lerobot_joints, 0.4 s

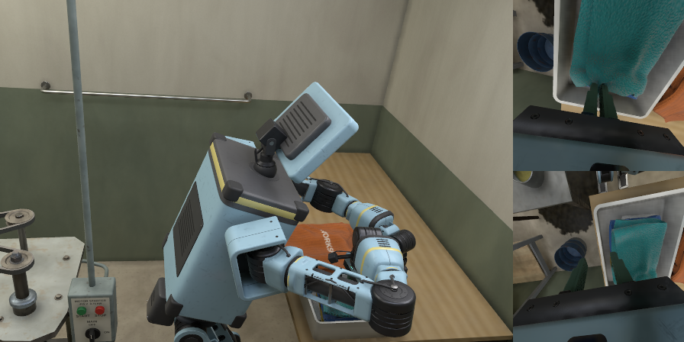R joints 124 52 -103 134 95 -83 80, 346 -200 1002, -1 0 -100, -2 100 0, 42. L joints 98 -13 -84 52 76 -89 63, 516 -120 919, 1 -1 -100, 2 100 -1, 6. Torso joints 461. Base. Camera -261 -1187 1981, 23 85 -47, 97 -20 11
{"right_j1.pos": 123.8, "right_j2.pos": 51.8, "right_j3.pos": -103.5, "right_j4.pos": 133.8, "right_j5.pos": 95.1, "right_j6.pos": -82.6, "right_j7.pos": 79.6, "right_grip.pos": 38, "left_j1.pos": 98.0, "left_j2.pos": -13.3, "left_j3.pos": -84.4, "left_j4.pos": 51.5, "left_j5.pos": 75.7, "left_j6.pos": -88.8, "left_j7.pos": 63.0, "left_grip.pos": 6, "t1.pos": 460.7, "forward.pos": 0.0, "left.pos": 0.0, "turn_left.pos": 0.0}

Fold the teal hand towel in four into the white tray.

{"right_j1.pos": 123.8, "right_j2.pos": 51.8, "right_j3.pos": -103.5, "right_j4.pos": 133.8, "right_j5.pos": 95.1, "right_j6.pos": -82.6, "right_j7.pos": 79.6, "right_grip.pos": 38, "left_j1.pos": 99.9, "left_j2.pos": -13.0, "left_j3.pos": -82.8, "left_j4.pos": 52.7, "left_j5.pos": 76.5, "left_j6.pos": -91.1, "left_j7.pos": 63.5, "left_grip.pos": 6, "t1.pos": 460.8, "forward.pos": 0.0, "left.pos": 0.2, "turn_left.pos": 0.0}
